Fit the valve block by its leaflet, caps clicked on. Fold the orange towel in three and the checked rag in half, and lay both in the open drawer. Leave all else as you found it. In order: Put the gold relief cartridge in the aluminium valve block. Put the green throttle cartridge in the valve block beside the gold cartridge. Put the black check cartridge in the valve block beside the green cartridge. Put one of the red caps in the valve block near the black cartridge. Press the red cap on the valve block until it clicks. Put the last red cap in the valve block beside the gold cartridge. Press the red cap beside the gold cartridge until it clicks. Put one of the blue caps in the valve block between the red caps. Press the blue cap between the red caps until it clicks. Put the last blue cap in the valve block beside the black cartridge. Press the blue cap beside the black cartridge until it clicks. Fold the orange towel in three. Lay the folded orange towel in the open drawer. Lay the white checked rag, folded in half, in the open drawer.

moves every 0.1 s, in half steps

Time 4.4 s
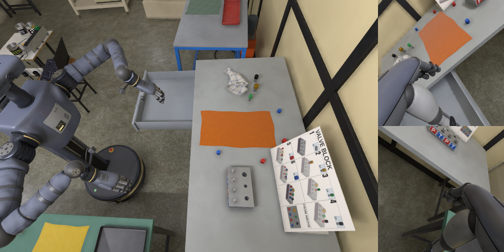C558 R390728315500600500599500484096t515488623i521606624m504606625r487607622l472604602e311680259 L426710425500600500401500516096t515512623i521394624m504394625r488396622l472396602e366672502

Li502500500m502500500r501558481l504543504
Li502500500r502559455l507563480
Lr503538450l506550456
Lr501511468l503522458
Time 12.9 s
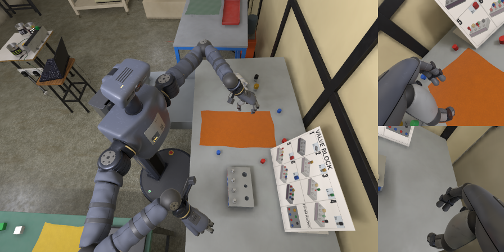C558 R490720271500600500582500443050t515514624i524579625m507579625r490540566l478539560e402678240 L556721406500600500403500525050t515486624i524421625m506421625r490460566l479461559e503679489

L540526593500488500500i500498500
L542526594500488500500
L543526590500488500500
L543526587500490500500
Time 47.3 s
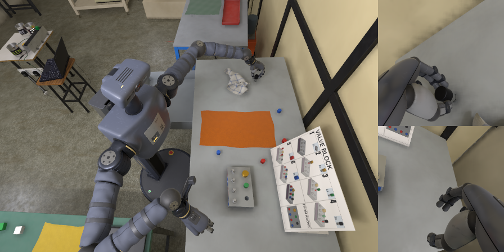C558 R490720271500600499582500443050t515514624i524579625m507579625r490540566l478539560e402679240 L594756503500600499401500488023t515474625i524437626m506436625r490460566l479460559e494684495

Lt500501500i500501499m500502500
Lt500494499i499503499m500501499r500500499
Lt501488498i499504499m500501499r500500497l500500498
Lt501485496i499506498m500503498
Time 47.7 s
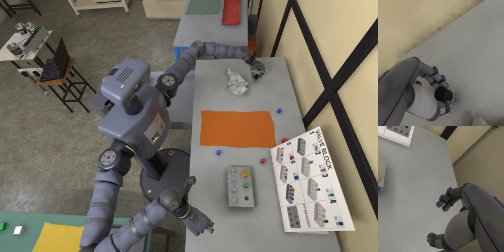C558 R490720271500600499582500443050t515514624i524579625m507579625r490540566l478539560e402679240 L594756503500600499401500488021t515473625i524438626m506436625r490460565l479460558e494684495

Lt501487497i499507498m500505498r500500497l501500497
Li499508498m500506498r500500497
Lr500500497l501499498
Lr500500497l500500498
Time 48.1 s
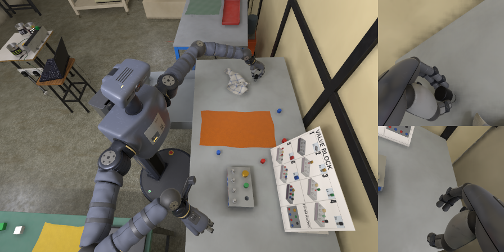C558 R490720271500600499582500443050t515514624i524579625m507579625r490540566l478539560e402679240 L594756503500600499401500488020t515473624i524439626m507437625r490460561l479460555e494684495

L500492500
L500454500t502487497r500500497l500500498
L500410497
L494390485
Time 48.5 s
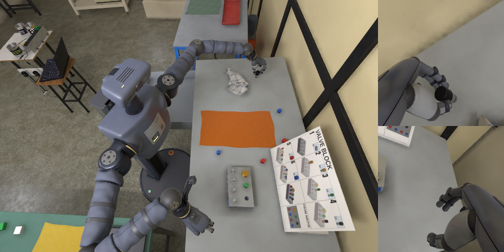C558 R490720271500600499582500443050t515514624i524579625m507579625r490540566l478539560e402679240 L594744502500600499401500488020t515473624i524438626m507437625r490460558l479460553e492683496

L490398466500504500500r500499498l500499498
L485434433500508500500
L478472404500512500500
L474494390502514501500r499499499l500499499
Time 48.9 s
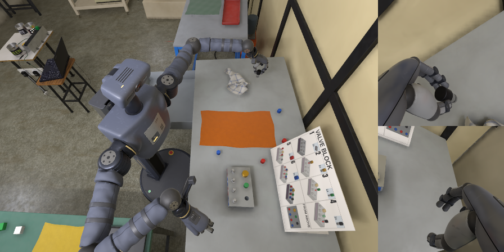C558 R490720271500600499582500443050t515514624i524579625m507579625r490540566l478539560e402679240 L590732486500600500400500494020t515473624i524438626m507437625r490459557l478459551e487681499

L474500390500514500500
L475500389500514500500
L474500390499514502500r500498500
L474500390499514502500
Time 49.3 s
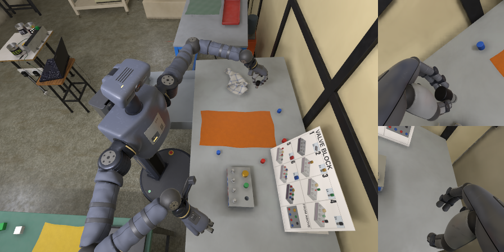C558 R490720271500600499582500443050t515514624i524579625m507579625r490540566l478539560e402679240 L585732463500600500400500505020t515473624i524438626m507437625r490458556l478458551e487680499

L475500389499514502500
L472500389500514500500
L472498389498514499500
L474498390499514502500
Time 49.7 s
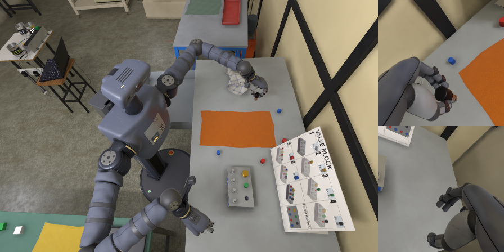C558 R490720271500600499582500443050t515514624i524579625m507579625r490540566l478539560e402679240 L579732438501600500401501515020t515473624i524438626m507437625r490457556l478458551e492682496

L474500390499514502500
L475500392500514500500
L474500390500514500500e552508465
L474500390500512500500e557502459
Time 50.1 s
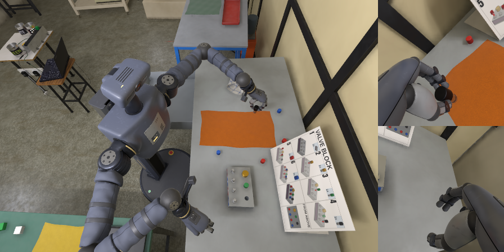C558 R490720271500600499582500443050t515514624i524579625m507579625r490540566l478539560e402678240 L573733415500600500403500525020t515473624i524438626m507437625r490457556l478458551e503685490

L474498390500512500500e557504453
L474498390500514500500
L475498389499514502500
L474500390499514502500
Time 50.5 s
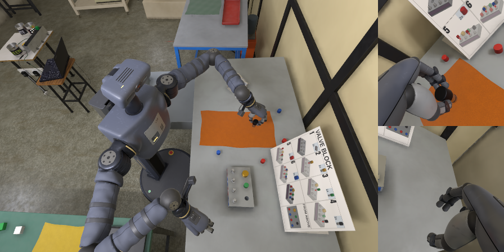C558 R490720271500600499582500443050t515514624i524579625m507579625r490540566l478539560e402679240 L569732394500600500406500533020t515473624i524438626m507437625r490457556l478458551e515686478

L472500392500514500500
L474500390498514499500t503487497r500500499
L474498390498512499500
L474498390500512500500e544502412
